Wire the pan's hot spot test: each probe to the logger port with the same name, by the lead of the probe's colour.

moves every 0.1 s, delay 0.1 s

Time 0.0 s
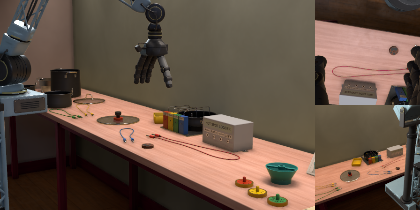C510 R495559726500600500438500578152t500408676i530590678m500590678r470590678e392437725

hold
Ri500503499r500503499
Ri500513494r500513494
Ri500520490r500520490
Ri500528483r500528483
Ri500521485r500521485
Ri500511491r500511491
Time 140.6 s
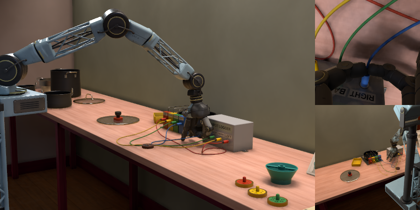C510 R552635784515599497438512577000t500487657i530603674m500510659r470606671e453500756

R514499509
hold
R513499510r500495502
Rt500513492i500506497m500476485r500496502
R510499507t500504502i500509494m500488497r500505498
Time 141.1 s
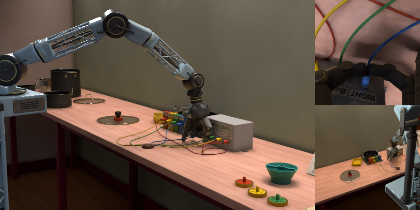C510 R552635784516599497438512578000t500488656i530602674m500510659r470597675e453500757

R507499505t500479516i500514490m500516514r500517491
R504499503t500464518i500518486m500535516r500522486
R500500501t500459517m500539513r500520486
R495497495t500456510i500509492m500530507
R491490485t500459503m500514503r500507494
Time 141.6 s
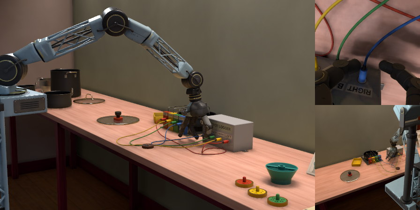C510 R551633787517599497437513577054t500467673i530622659m500544676r470620661e451496758

R489477479501501502500t500466498r500503497
R489465479501502503500t500473496
R485462475501503505500t500483497r500504497
R479464476502503506500t500506501
R476467473502504507500t500513503r500502498
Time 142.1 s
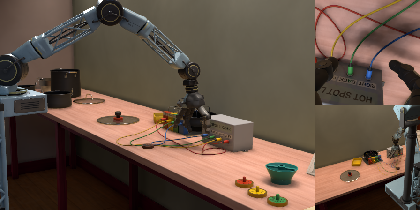C510 R544619775513599497440510579098t500431673i530625657m500553678r470623658e444481748

R476470471502505507500r500501499
R479474472501505507500t500507501
R481477476501504506500
R486483481501503505500t500502500
R490489487501502504500
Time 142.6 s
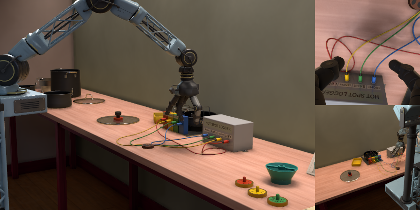C510 R532605762503600499445502583086t500444676i530625657m500553678r470625657e436471739

R495494493
hold
hold
hold
R500500499
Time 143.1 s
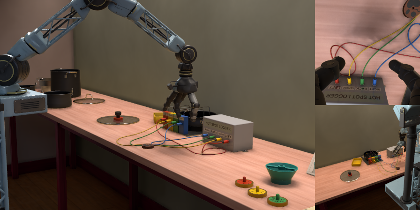C510 R530602760500600500446500584085t500444676i530625657m500553678r470625657e436470737

hold
hold
hold
hold
hold
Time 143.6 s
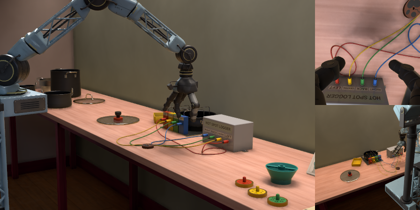C510 R530602759500600500446500584085t500444676i530625657m500553678r470625657e436470737

hold
hold
hold
hold
hold
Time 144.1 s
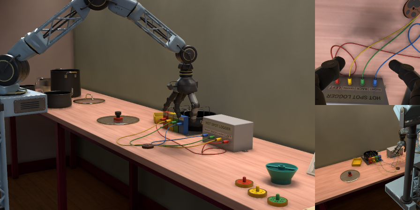C510 R530602759500600500446500584085t500444676i530625657m500553678r470625657e436470737

done
